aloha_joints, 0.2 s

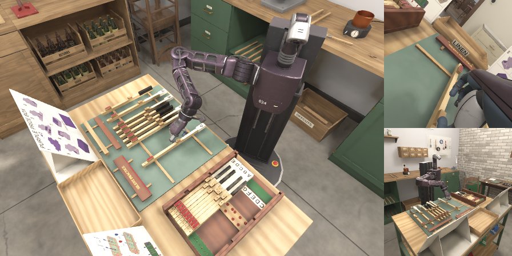R joints 116 84 -128 131 47 -70 81, 415 -329 74, 0 0 -100, 91 -41 0, 23, tips 13 14 91, 13 64 92, 6 37 62, -8 34 55, -18 33 50. Torso joints 562. Base. Camera 967 8 967, -56 -27 -78, -44 90 0
[2.031, 1.470, -2.228, 2.295, 0.823, -1.227, 1.410, 0.29, 0.013, 0.014, 0.091, 0.013, 0.064, 0.092, 0.006, 0.037, 0.062, -0.008, 0.034, 0.055, -0.018, 0.033, 0.050, 0.562, 0.000, 0.000, 0.000]

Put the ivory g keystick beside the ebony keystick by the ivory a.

[1.988, 1.511, -2.245, 2.285, 0.767, -1.185, 1.400, 0.30, 0.013, 0.014, 0.091, 0.013, 0.064, 0.092, 0.006, 0.037, 0.062, -0.008, 0.034, 0.055, -0.018, 0.033, 0.050, 0.562, 0.000, 0.000, 0.000]
